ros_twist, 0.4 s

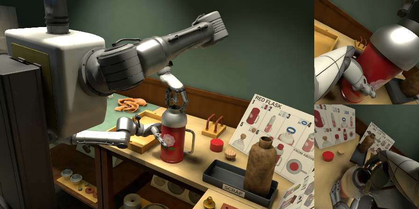R 550 -80 273, 0 1 -100, -4 -100 -1, 67, tips 12 9 134, 26 92 135, 7 92 135, -11 43 71. L 549 -73 101, 19 -92 -34, -98 -20 0, 104, tips 9 11 132, 25 -111 134, 7 -111 136, -11 -109 132. Base. Camera -387 -760 752, 71 59 -38, 65 -76 3

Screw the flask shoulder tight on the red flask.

right_twist: {linear: {x: 0.000, y: 0.000, z: -0.008}, angular: {x: -0.02, y: -0.01, z: 1.92}}
right_gripper: {position: 0.067}
right_thumb: {thumb_x: 0.000, thumb_y: 0.000, thumb_z: 0.000}
right_index: {index_x: 0.000, index_y: 0.000, index_z: 0.000}
right_middle: {middle_x: 0.000, middle_y: 0.000, middle_z: 0.000}
right_ring: {ring_x: 0.000, ring_y: 0.000, ring_z: 0.000}
left_twist: {linear: {x: 0.000, y: 0.000, z: 0.000}, angular: {x: 0.00, y: 0.00, z: 0.00}}
left_gripper: {position: 0.091}
left_thumb: {thumb_x: 0.000, thumb_y: 0.000, thumb_z: 0.000}
left_index: {index_x: 0.000, index_y: 0.000, index_z: 0.000}
left_middle: {middle_x: 0.000, middle_y: 0.000, middle_z: 0.000}
left_ring: {ring_x: 0.000, ring_y: 0.000, ring_z: 0.000}
cmd_vel: {linear: {x: 0.000, y: 0.000}, angular: {z: 0.000}}
